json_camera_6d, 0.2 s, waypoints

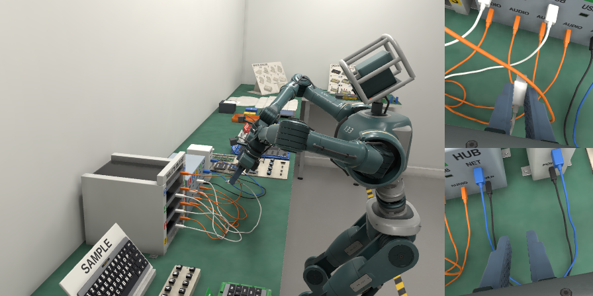R 74 36 1710, -52 77 36, 18 -31 93, 20. L 40 118 1546, -52 78 35, 19 -30 94, 15. Base. Camera 1544, 4 -95 -31
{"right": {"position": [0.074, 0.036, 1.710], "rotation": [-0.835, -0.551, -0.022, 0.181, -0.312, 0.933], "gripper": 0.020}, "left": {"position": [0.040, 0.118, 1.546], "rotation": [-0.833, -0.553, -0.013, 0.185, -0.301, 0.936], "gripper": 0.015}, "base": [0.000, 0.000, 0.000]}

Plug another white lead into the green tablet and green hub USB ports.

{"right": {"position": [0.073, 0.036, 1.710], "rotation": [-0.835, -0.550, -0.022, 0.181, -0.312, 0.932], "gripper": 0.020}, "left": {"position": [0.039, 0.118, 1.546], "rotation": [-0.835, -0.550, -0.010, 0.188, -0.302, 0.935], "gripper": 0.000}, "base": [-0.001, -0.026, 0.002]}
